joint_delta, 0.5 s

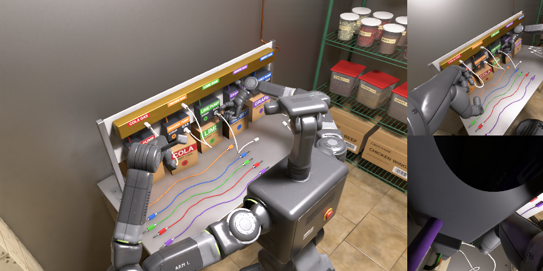R joints 87 50 -84 69 131 -68 118, 593 -204 214, 26 96 -7, -8 -5 -100, 4, tips 15 34 104, 18 62 110, 6 45 63, -10 43 56, -22 42 51. L joints 115 81 -61 122 118 -79 36, 310 237 421, 2 -39 -92, -91 37 -18, 18, tips 17 -24 106, 17 -70 108, 6 -44 74, -10 -40 66, -22 -40 59. Torso joints 310. Base. Camera -322 581 1103, 61 -46 -64, -64 -77 -6

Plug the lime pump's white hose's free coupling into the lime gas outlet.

R503578492584510508504514t502490502i499508498m500499511r500497509l501498507 L510335416605414510839501t500500500i500500500m500500500r500500500l500500500 T501 B500500500
